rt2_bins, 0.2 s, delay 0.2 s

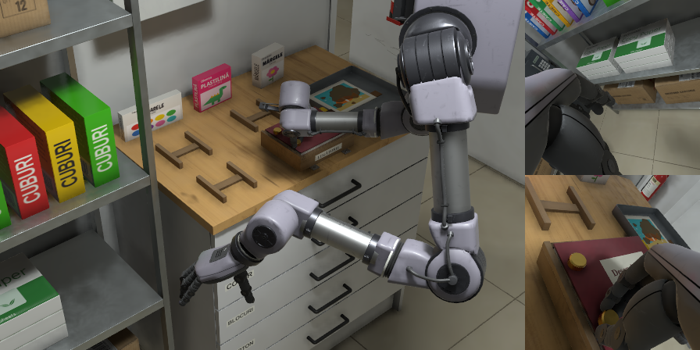R 363 -356 72, 2 0 -100, -5 -100 0, 14, tips 15 31 124, 22 59 126, 5 62 125, -12 42 56, -28 39 51. L 381 347 179, 0 0 -100, -100 0 0, 96, tips 15 12 123, 26 -105 124, 5 -106 125, -16 -106 122, -40 -102 103. Base. Camera 66 1365 1239, 18 -79 -59, -98 -22 0

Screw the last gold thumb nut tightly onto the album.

0 128 128 128 127 129 67 255 128 123 130 129 131 129 128 130 128 128 129 128 128 129 127 128 128 128 128 128 128 0 128 128 128 128 128 128 128 128 128 128 128 128 128 128 128 128 128 128
